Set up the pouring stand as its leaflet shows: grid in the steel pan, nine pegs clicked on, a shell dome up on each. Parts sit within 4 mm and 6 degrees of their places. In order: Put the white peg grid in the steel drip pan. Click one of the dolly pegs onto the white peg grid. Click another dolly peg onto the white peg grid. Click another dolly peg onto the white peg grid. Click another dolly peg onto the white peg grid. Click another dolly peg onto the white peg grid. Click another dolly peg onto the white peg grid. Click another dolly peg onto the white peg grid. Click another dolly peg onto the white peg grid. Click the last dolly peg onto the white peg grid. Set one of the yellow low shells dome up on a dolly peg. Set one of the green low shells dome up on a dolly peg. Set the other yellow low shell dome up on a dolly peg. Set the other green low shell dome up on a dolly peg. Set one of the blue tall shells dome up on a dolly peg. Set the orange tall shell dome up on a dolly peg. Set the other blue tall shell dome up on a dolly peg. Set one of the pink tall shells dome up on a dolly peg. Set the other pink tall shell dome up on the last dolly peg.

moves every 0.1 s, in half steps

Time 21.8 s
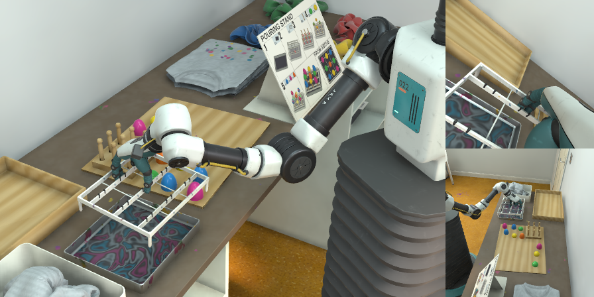C533 R446721546496600501414497550066t515506625i523587626m506587625r490542556l478541551e540706555

R471540427499488494500
R477536444499490496500
R484528458498492498500
R493516477498496498500
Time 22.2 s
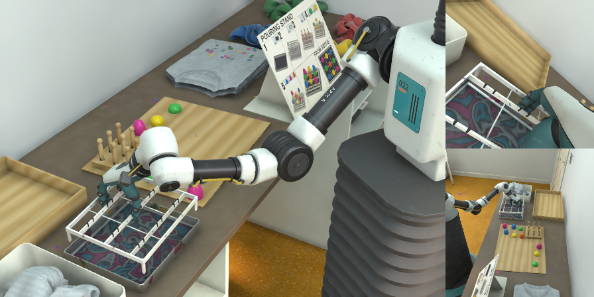C533 R441730534500600500410500544066t515506625i523587626m506587625r490542556l478541551e537700550

hold
hold
hold
hold
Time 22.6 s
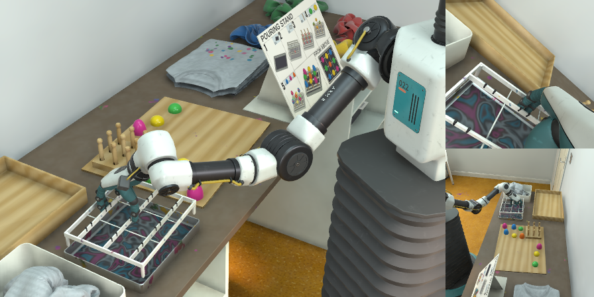C533 R441731533500600500410500544066t515506625i523587626m506587625r490542556l478541551e537700549

R502502502496504499500
R500512502493506497500
R501518504493506495500
R502518502495504497500
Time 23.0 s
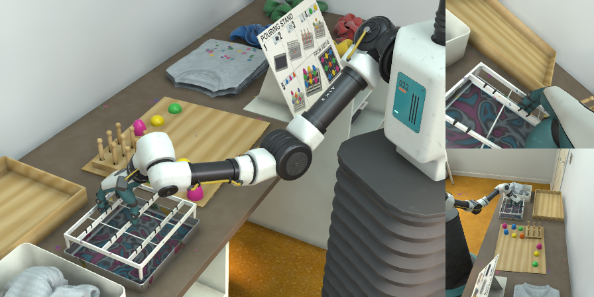C533 R440733534502600496411503546066t515506625i523587626m506587625r490542556l478541551e537700550

R504518499
R504522499
R504522499
R502520500
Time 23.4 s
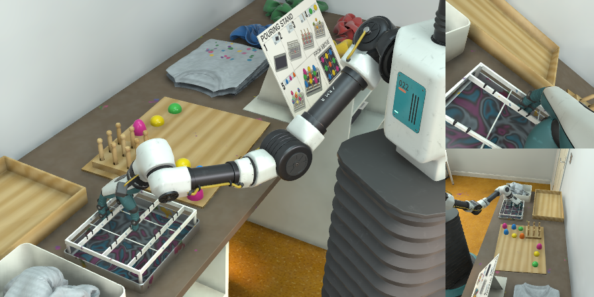C533 R440738534502600495412504547066t515506625i523587626m506587625r490542556l478541551e537701551

hold
hold
R504494499498500500500
hold
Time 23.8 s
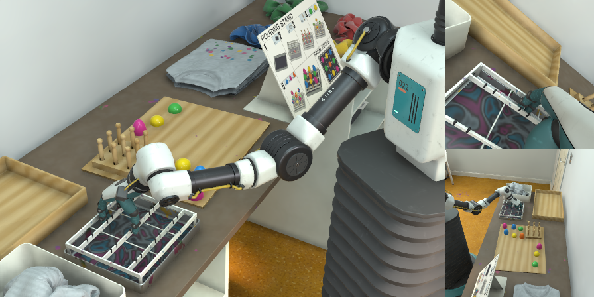C533 R440740534502600495412504547066t515506625i523587626m506587625r490542556l478541551e537701551

hold
R502494500t501531495i501486499m499486498r500501499
R498496500
R494498501
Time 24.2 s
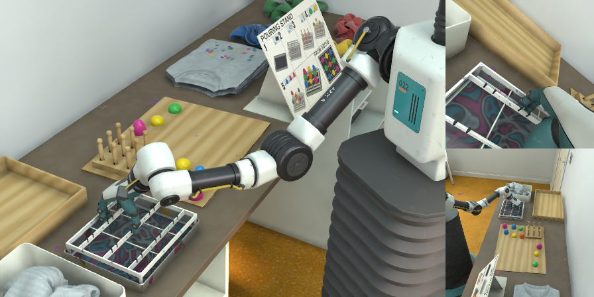C533 R440740534502600495412504547066t515507625i524587625m506587625r490543556l478541551e537701551

R494498501500500498500
R498500502
R500498502
hold
